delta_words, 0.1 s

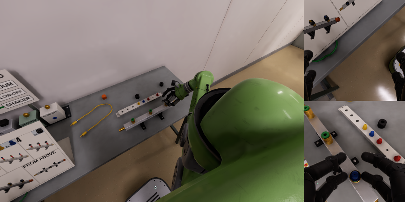R 87 616 494, -69 72 5, 7 0 100, 23, tips 18 -20 147, 18 19 147, -18 19 146, -18 -20 146. L -534 640 -84, -3 79 61, 97 18 -19, 126, tips 18 74 147, 18 -74 147, -18 -74 147, -18 74 147. Base. Head -37 52. Camera 749, 0 79 62, 100 0 0

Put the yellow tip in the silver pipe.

R up 13 tipaway 0 close 1t500500500m500500501r500500499 L right 0 B500500500
